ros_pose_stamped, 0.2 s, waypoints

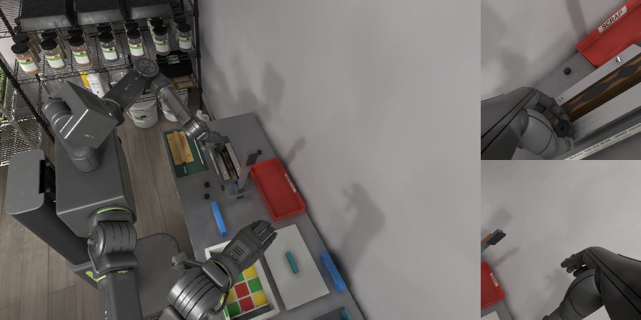R 380 -369 1344, 44 23 -87, 76 41 50, 81, tips 13 -10 103, 18 89 104, 3 90 105, -11 90 102, -24 88 86. L 488 211 934, -2 -1 -100, -98 -17 2, 17, tips 10 -25 104, 20 -54 105, 6 -54 105, -8 -35 48, -18 -34 43. Base. Camera 232 -575 1978, 26 54 -80, 93 -35 7
right_pose: {position: {x: 0.3795, y: -0.3691, z: 1.3436}, orientation: {x: 0.497, y: 0.828, z: 0.222, w: 0.134}}
right_gripper: {position: 0.0806}
right_thumb: {thumb_x: 0.0125, thumb_y: -0.0104, thumb_z: 0.1033}
right_index: {index_x: 0.0177, index_y: 0.0890, index_z: 0.1043}
right_middle: {middle_x: 0.0033, middle_y: 0.0896, middle_z: 0.1053}
right_ring: {ring_x: -0.0105, ring_y: 0.0899, ring_z: 0.1022}
right_little: {little_x: -0.0237, little_y: 0.0878, little_z: 0.0858}
left_pose: {position: {x: 0.4884, y: 0.2106, z: 0.9337}, orientation: {x: 0.766, y: -0.643, z: -0.004, w: 0.008}}
left_gripper: {position: 0.0165}
left_thumb: {thumb_x: 0.0104, thumb_y: -0.0248, thumb_z: 0.1042}
left_index: {index_x: 0.0196, index_y: -0.0540, index_z: 0.1051}
left_middle: {middle_x: 0.0057, middle_y: -0.0537, middle_z: 0.1053}
left_ring: {ring_x: -0.0081, ring_y: -0.0345, ring_z: 0.0479}
left_little: {little_x: -0.0180, little_y: -0.0342, little_z: 0.0432}
base: {forward: 0.0000, left: 0.0000, turn_left: 0.000}

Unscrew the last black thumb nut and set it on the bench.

right_pose: {position: {x: 0.3807, y: -0.3696, z: 1.3430}, orientation: {x: 0.500, y: 0.828, z: 0.220, w: 0.130}}
left_pose: {position: {x: 0.4890, y: 0.2063, z: 0.9343}, orientation: {x: 0.886, y: -0.464, z: 0.000, w: 0.011}}
left_gripper: {position: 0.0025}
left_thumb: {thumb_x: 0.0144, thumb_y: -0.0398, thumb_z: 0.1002}
left_index: {index_x: 0.0186, index_y: -0.0461, index_z: 0.1031}
left_middle: {middle_x: 0.0047, middle_y: -0.0457, middle_z: 0.1023}
left_ring: {ring_x: -0.0081, ring_y: -0.0344, ring_z: 0.0479}
left_little: {little_x: -0.0180, little_y: -0.0350, little_z: 0.0425}
base: {forward: 0.0005, left: -0.0005, turn_left: 0.001}
